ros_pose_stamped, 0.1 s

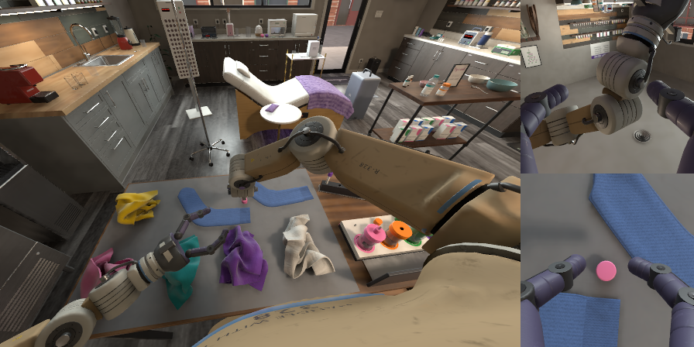R 544 -135 919, 55 -14 -82, -24 -97 0, 37, tips 0 -27 146, 0 26 146. L 350 1 1080, 35 -94 0, 94 35 0, 70, tips 0 43 146, 0 -43 146. Base. Head -22 46. Camera 89 -25 1508, 64 -26 -72, -38 -93 0
right_pose: {position: {x: 0.5445, y: -0.1348, z: 0.9192}, orientation: {x: 0.947, y: -0.115, z: 0.296, w: 0.036}}
right_gripper: {position: 0.0370}
right_thumb: {thumb_x: 0.0000, thumb_y: -0.0272, thumb_z: 0.1461}
right_index: {index_x: 0.0000, index_y: 0.0263, index_z: 0.1464}
left_pose: {position: {x: 0.3496, y: 0.0009, z: 1.0799}, orientation: {x: 0.400, y: 0.582, z: -0.403, w: 0.582}}
left_gripper: {position: 0.0696}
left_thumb: {thumb_x: 0.0000, thumb_y: 0.0434, thumb_z: 0.1457}
left_index: {index_x: 0.0000, index_y: -0.0428, index_z: 0.1464}
base: {forward: 0.0000, left: 0.0000, turn_left: 0.000}
head: {pan: -0.385, tilt: 0.801}

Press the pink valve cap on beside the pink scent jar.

right_pose: {position: {x: 0.5431, y: -0.1340, z: 0.8945}, orientation: {x: 0.947, y: -0.116, z: 0.296, w: 0.036}}
right_gripper: {position: 0.0371}
right_thumb: {thumb_x: 0.0000, thumb_y: -0.0269, thumb_z: 0.1461}
right_index: {index_x: 0.0000, index_y: 0.0261, index_z: 0.1463}
left_pose: {position: {x: 0.3498, y: 0.0010, z: 1.0799}, orientation: {x: 0.400, y: 0.582, z: -0.404, w: 0.582}}
left_gripper: {position: 0.0702}
left_thumb: {thumb_x: 0.0000, thumb_y: 0.0436, thumb_z: 0.1456}
left_index: {index_x: 0.0000, index_y: -0.0434, index_z: 0.1462}
base: {forward: 0.0000, left: 0.0001, turn_left: 0.000}
